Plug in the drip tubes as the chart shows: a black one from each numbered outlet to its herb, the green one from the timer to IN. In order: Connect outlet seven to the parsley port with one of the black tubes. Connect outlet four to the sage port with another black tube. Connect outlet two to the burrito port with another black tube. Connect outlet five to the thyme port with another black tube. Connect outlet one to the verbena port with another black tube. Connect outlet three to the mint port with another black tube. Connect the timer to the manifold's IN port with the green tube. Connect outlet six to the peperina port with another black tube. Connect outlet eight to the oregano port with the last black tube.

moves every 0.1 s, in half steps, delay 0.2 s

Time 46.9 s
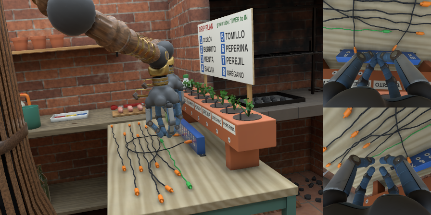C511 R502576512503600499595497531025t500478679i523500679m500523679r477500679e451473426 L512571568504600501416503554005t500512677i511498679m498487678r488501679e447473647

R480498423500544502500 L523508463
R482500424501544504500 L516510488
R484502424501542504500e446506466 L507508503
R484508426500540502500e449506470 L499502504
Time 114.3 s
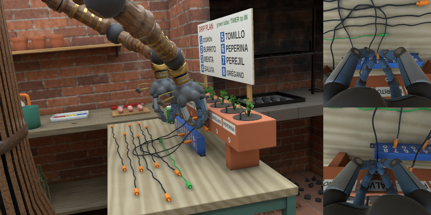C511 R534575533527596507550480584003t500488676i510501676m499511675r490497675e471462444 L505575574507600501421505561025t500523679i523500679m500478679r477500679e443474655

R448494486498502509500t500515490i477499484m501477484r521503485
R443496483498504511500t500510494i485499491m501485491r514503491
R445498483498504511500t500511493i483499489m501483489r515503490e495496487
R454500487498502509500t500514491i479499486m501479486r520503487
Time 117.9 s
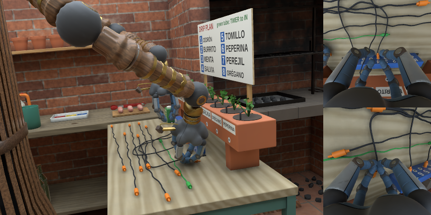C511 R519601511480591535560483578004t500487677i511501677m499511676r489497676e458478441 L505575574507600501421505561025t500523679i523500679m500478679r477500679e442474655

R500486508480496512500t500513492i481499488m501481488r518503488
R498476509481496498500t500514491i481499487m501480487r519503487
R497468507484496483500t500515490i479499485m501479486r521503486
R494464509484496475500t500511494i485499491m501485491r514503491
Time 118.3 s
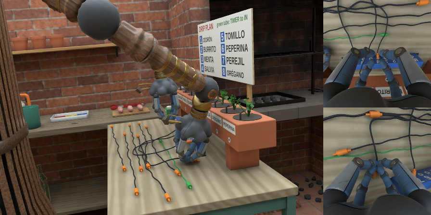C511 R519599512472593521559499581004t500487677i510501677m499511676r489497676e466474448 L505575574507600501421505561025t500523679i523500679m500478679r477500679e443474655

R493462514484496471500e519450475
R494460518484496471500
R494462520484498471500
R494470520485500477500
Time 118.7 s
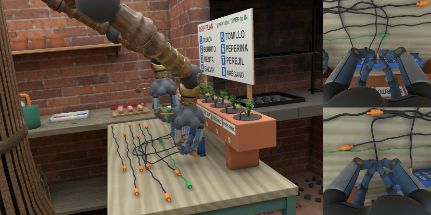C511 R519591513492599509556497583004t500487678i510501677m499511676r489497676e469463440 L505575574507600501421505561025t500523679i523500679m500478679r477500679e442474655

R495476513490500484500
R495486507494500491500e512488510
hold
hold
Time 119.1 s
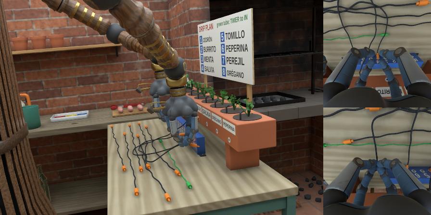C511 R519586516506600501556496583004t500487678i510501677m499511676r489497676e471457440 L505575574507600501421505561025t500523679i523500679m500478679r477500679e443474655

hold
hold
R496498503500490500500
R497500505500480502500
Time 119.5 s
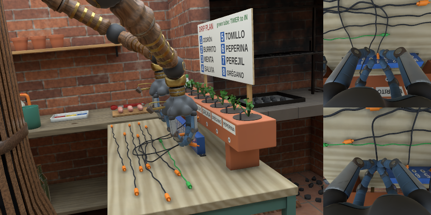C511 R519586516505600501556496583004t500487678i510501677m499511676r489497676e472457440 L505575574507600501421505561025t500523679i523500679m500478679r477500679e443474655

R495500507500470502500t500512493i483499489m501483490r516503490
R495500507500464502500t500515491i479499486m501479487r520503487
R495500507498460500500t500518489i476499483m501475483r524503484e517488521
R498500509498458500500t500521486i472499479m501472479r528503480
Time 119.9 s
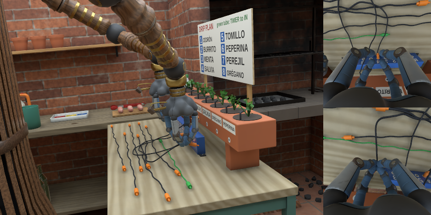C511 R518587517504600502537497593004t500487678i510501677m499511677r490497676e473456441 L505575574507600501421505561025t500523679i523500679m500478679r477500679e443474655

R498500511498458502500t500523484i469499476m501468476r531503476
R498502509498460502500t500525482i466499472m501465472r534503473
R498502509498460500500
R498500509498458500500e513492522
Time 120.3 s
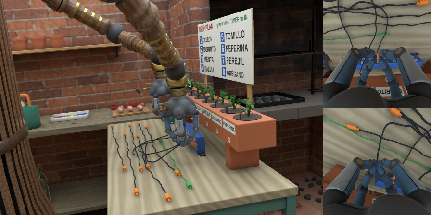C511 R518588519502600502505498600003t500488678i510501676m499510676r490497676e476453445 L505575574507600501421505561025t500523679i523500679m500478679r477500679e443474655

R498500511498458502500e516490527
R499500513498458502500e514494526
R499500513498460500500e511498524
R498500511498460500500e511496524
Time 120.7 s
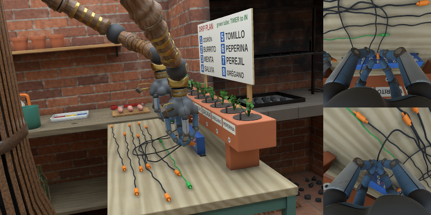C511 R518588521500600501473499596003t500488677i510501676m498510676r490497676e479451449 L505575574507600501421505561025t500523679i523500679m500478679r477500679e443474655

R500500510498464500500
R502500510500470500500e501514514
R508498507500482500500e493524506
R513498501e493524506
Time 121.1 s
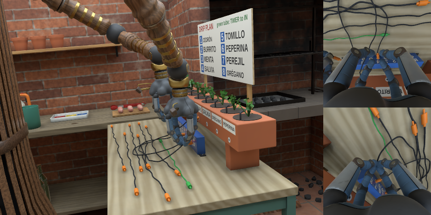C511 R519589523500600500448500585003t500488678i509502676m498510676r490497676e480451452 L505575574507600501421505561025t500523679i523500679m500478679r477500679e443474655

R514500499t500523484i469498476m502468475r531503476e495518507
R514500499500502498500t500518489i476498483m502475483r524503484
R514498499500508498500t500512493i484498490m502483490r516503490
R512496499500514500500t500511494i486498491m502485491r514503491
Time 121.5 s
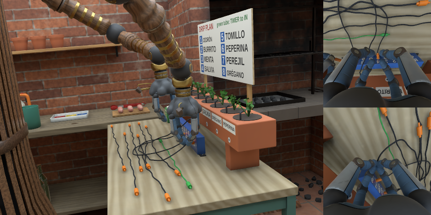C511 R523589523500600500446500584003t500488678i510502676m498510677r490497676e479454452 L505575574507600501421505561025t500523679i523500679m500478679r477500679e443474655

R508496498500522500500
R505498497500526498500t500512493i484498490m502483490r515504490
R504498497500528498500t500513492m502482489r516504489
R500494498500526500500i483498489m502481488r517504489
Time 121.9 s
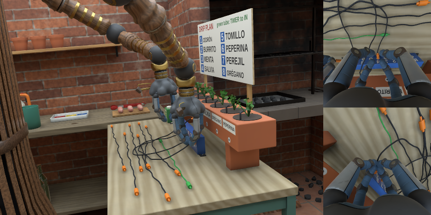C511 R525589522500600500459500591004t500487678i510502677m498511677r490496677e478455452 L505575574507600501421505561025t500523679i523500679m500478679r477500679e443474655

R487490499500522500500t500514491i482499488r518504488e500498498
R478486501500520500500t500512493i485499491m502484490r515504491e501494496
R476486503500514500500
R480490502500508500500t500513492i483498489m502481488r517504489
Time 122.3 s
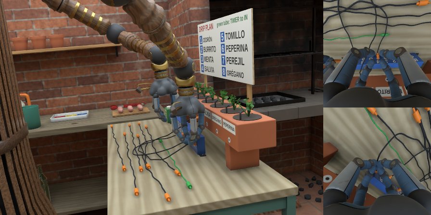C511 R523587521500600500476500597004t500487678i510502677m498511677r490496677e478454450 L505575574507600501421505561025t500523679i523500679m500478679r477500679e443474655

R488494501500506500500t500514492i482498488r518504488
Rt500515491i481499487m502480487r519504487
Ri480499487m502479487r520504487
Rt500516490i479498486m502478486r520503486
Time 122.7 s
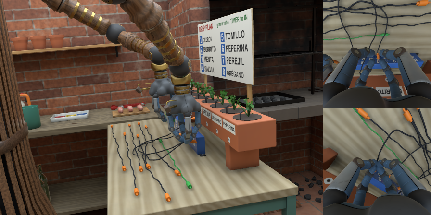C511 R521586522500600500481500598004t500487678i510502677m498511677r490497677e477454449 L505575574507600501421505561025t500523679i523500679m500478679r477500679e443474655

Rt500515491i481498487m502479487r519503487
R495502497500508500500t500513493i484498490m502483490r516503490
R494506491500518500500t500511494i486498492m502485491r514504492
R492510483500530500500t500510494i488498493m502487492r512504493
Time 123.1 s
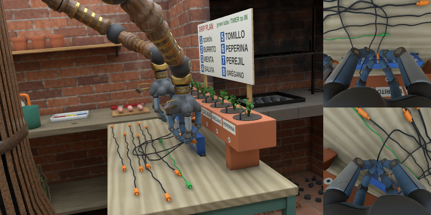C511 R521586521500600500483500599004t500487678i510502677m498511677r490496677e477454448 L505575574507600501421505561025t500523679i523500679m500478679r477500679e443474655

R492514479500540500500
R492516479500542498500e488520492
R490516480500542498500i487498492m502486492r513503492e488518492
R490514480500544500500t500511493i486498491m501485491r514503491e484522491
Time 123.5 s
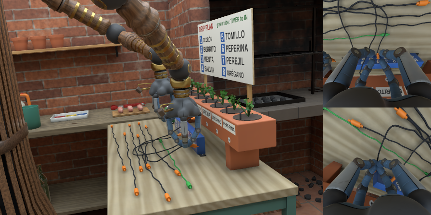C511 R520590517500600500511500599004t500487678i510502677m499511677r490497677e474458445 L505575574507600501421505561025t500523679i523500679m500478679r477500679e443474655

R492514479500542500500t500511494i487499492r513504492e482524492
R492516483500538500500t500510494m501486492e485524495
R493518485500534500500e488524501
R494520489500524498500i488499493r512503493
